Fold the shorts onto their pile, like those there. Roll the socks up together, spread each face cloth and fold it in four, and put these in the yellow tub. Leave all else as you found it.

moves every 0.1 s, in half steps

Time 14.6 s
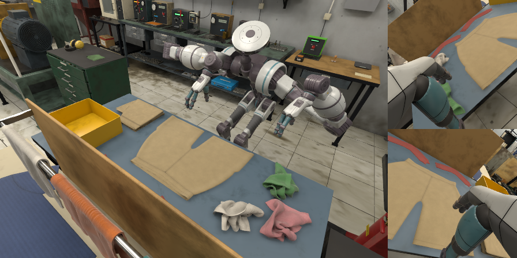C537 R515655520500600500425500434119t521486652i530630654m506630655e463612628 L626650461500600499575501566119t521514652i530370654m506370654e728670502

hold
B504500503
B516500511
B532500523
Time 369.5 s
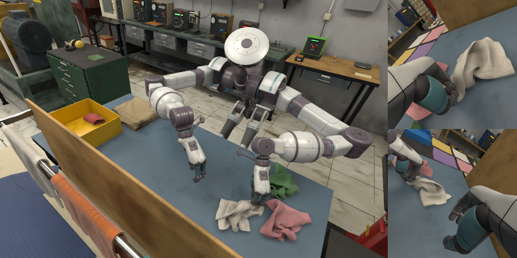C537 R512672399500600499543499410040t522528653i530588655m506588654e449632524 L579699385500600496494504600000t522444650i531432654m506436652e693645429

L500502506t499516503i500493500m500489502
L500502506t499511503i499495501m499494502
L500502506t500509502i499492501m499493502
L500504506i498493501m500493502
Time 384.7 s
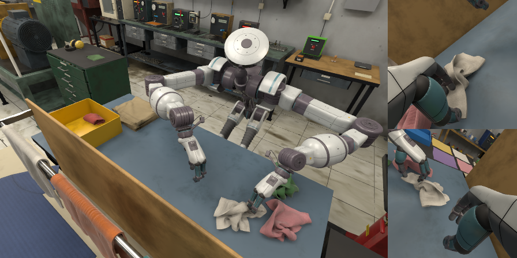C537 R512672399500600499543499410040t522528653i530588655m506588654e449632523 L580697379487598488571518568046t521474653i530408654m506408654e713641444

Lt502485497i500510498m500505499
L499512496497500506500t503476495i500516497m500508498
L497508497497500506500t502477494i500516497m500509498
L499506499496500504500t501483495i500513497m500509498
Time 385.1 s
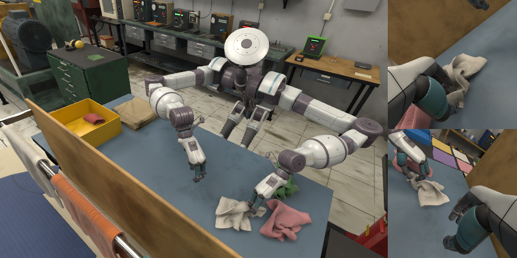C537 R512672398500600499543499410040t522528653i530588655m506588654e449632524 L579698378485598486571521567012t523452648i530422652m506416652e713641444

L497502500496500504500t500492498
L499502499496500504500t500497500i500506499m500505500
L499502499496500504500t500499501i500504500m500503501
L499504499496500504500t500501501i500502500
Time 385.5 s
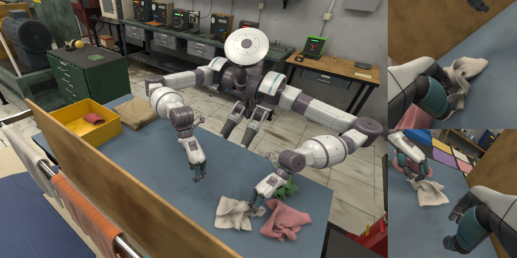C537 R512672399500600499543499410040t522528653i530588655m506588654e449632523 L579698378482597483570525567005t523449649i530426652m506421653e714641445

L499504499t499503502i500501501m500502501
Lt499505502i500499501
Lt499506502i500498501m500501500
Lt499505502i500498501m500501500
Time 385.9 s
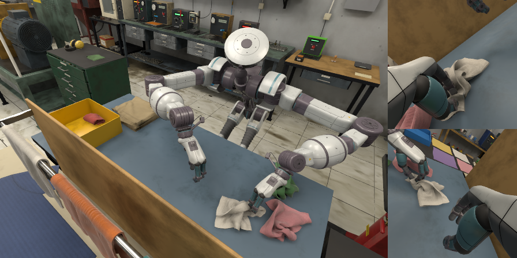C537 R512672399500600499543499410040t522528653i530588655m506588654e449632524 L578698377480596482570527566008t522453650i530426653m506422654e714641445

Lt499506502i500498501
Li500498501m500500501
hold
L499506499t500502501i500501500m500501500
L496506496t500498500i500503499m500503499
Lt501491497i500508498m500505498
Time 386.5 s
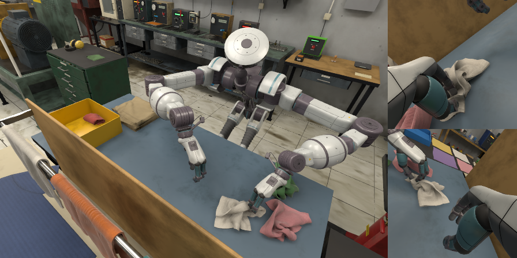C537 R512672399500600499543499410040t522528653i530588655m506588654e449632523 L578698377480596482570527566008t522453651i530427653m506424654e714641445

Lt502481493i500513496m500508497
Lt502480492i499514495m500508497
Lt502481492
Lt502481492i499514495m500506498
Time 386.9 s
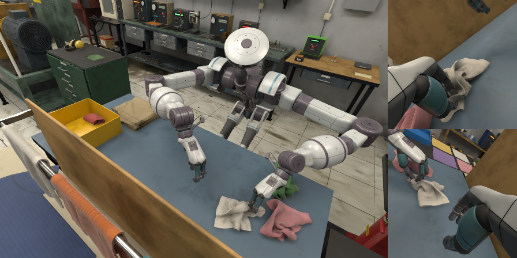C537 R512672399500600499543499410040t522528653i530588655m506588654e449632523 L578698377480596482570527566001t522450650i529429653m506428653e714641445

Lt502480492i500514495
Lm501506498
Li500515495m501507498
Lt502480492i500516494
Lt502479492
Lm500507497
Lt502478491i499516494
L499504499i499517494
L499496499501500499500m501507497
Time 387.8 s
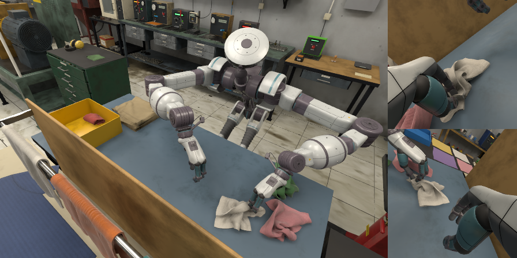C537 R512672399500600499543499410040t522528653i530588655m506588654e449632523 L578698377480596482570527566000t522450651i530429654m505429653e714641445

L497488500504498496500
L497474503506498494500t502477491i500517493m501507497
L496462504506498494500m500507497e490488490
L496452504507498493500i499518493
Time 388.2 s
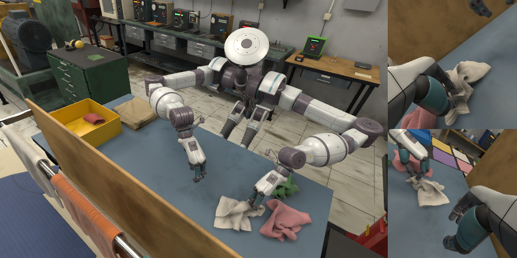C537 R512672398500600499543499410040t522528653i530588655m506588654e449632524 L577693377484597485570523568000t523449651i531429654m506431653e713641444

L496452504507496493500t502477490
L496458504507496493500
L494464503506498494500
L496472501506500494500
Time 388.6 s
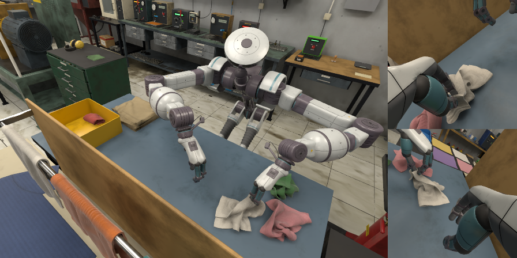C537 R512672399500600499543499410040t522528653i530588655m506588654e449632524 L577684379489599489569516570000t522449652i530429654m506432653e710639442

L499480501
hold
L500498500m501506498
L500500500
Lt503476490
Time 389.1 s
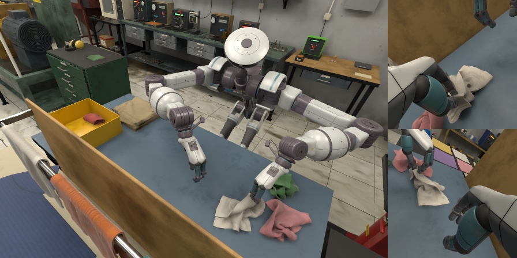C537 R512672399500600499543499410040t522528653i530588655m506588654e449632524 L577682379490599490570514570000t522449652i530429654m506432653e709639441

Li500519493m500506497
hold
Lm500507497
Lt502475489i498519492
hold
R497498503t500499500i500501500 L499494499
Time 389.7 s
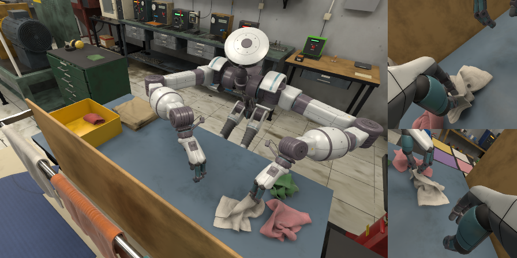C537 R512672399500600499543499410040t522528653i530588655m506588654e449632524 L577682379490599490570514570000t522450652i531430655m506433653e709639441

R490496510 L497480497501500499500
R480492517500502500500t500498500i500502500m500501501 L494462494
R471488527 L490442493503500497500
R464486534500504500500t500498500m500502500e475490537 L487428493504502496500
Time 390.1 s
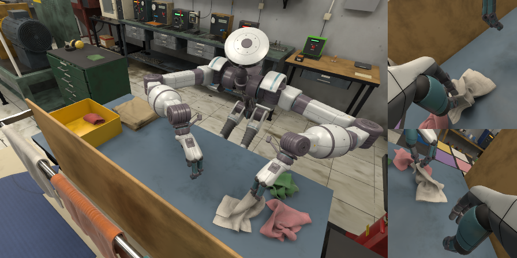C537 R508671402500600499542499409043t521527653i530590655m506589655e446632527 L576676378491599491570513571000t522450652i531430655m506433653e707638439

R458484540i500501500e472488543 L484420493504504496500e470484476
R452484543501504499500 L483418492503506494500e469478475
R451484544t500498500i500502500m500502500 L480416495501506496500
R451486544 L479416496504506496500
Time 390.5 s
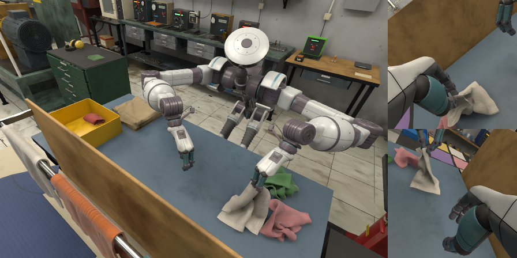C537 R499667410500600499540499408046t521525653i530591655m506591655e441630537 L573659377493600493572509568000t522450652i531430655m506433653e701634434

R451488544t500498500i500502500m500502500 L479418496504508496500
R447486546 L476418496504508496500
R444488549t500499500e474494558 L472418500504510496500
R442486550 L466416503503512494500e445472468
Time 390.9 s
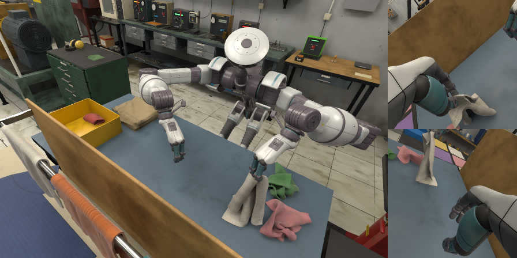C537 R487665420500600499540499408049t521523653i530593655m506593655e435630547 L567641376496600497577505563000t522450652i531430655m506433653e692631428

R440486553 L462414507503514494500e439464468
R438488551 L458416512503516494500e438460469
R438490551 L455422515504516496500
R444492549 L451428516503516497500
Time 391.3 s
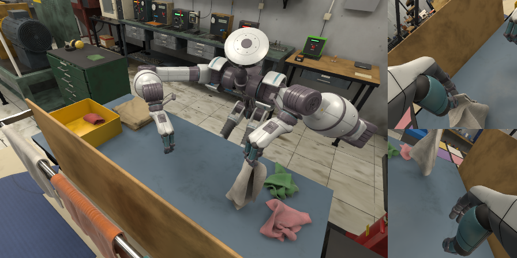C537 R475662431500600499540499408050t521523653i530593655m506593655e431630560 L559624379499600500584501555000t523450652i531430655m506434653e680624422

R447492546 L449438517501516499500
R452490543 L448446519500518497500
R458490540500502500500 L446456523500518497500
R461492537e490500544 L441458526500518500500
